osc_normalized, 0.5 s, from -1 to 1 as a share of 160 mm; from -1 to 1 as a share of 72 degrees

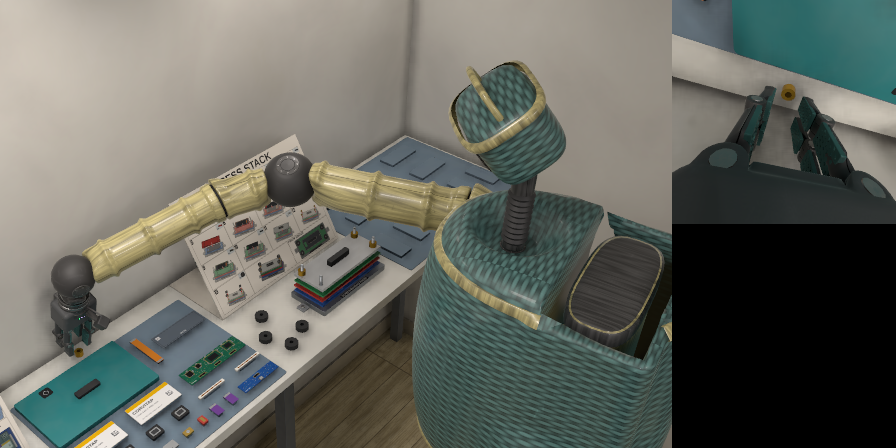R 898 301 41, 30 -5 -95, 15 99 -1, 33. Base. Camera -268 1083 1306, 43 -68 -59, -85 -53 1

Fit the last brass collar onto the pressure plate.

[-0.001, 0.000, -0.102, 0.000, 0.000, 0.000, 0.42, 0.000, 0.000, 0.000]
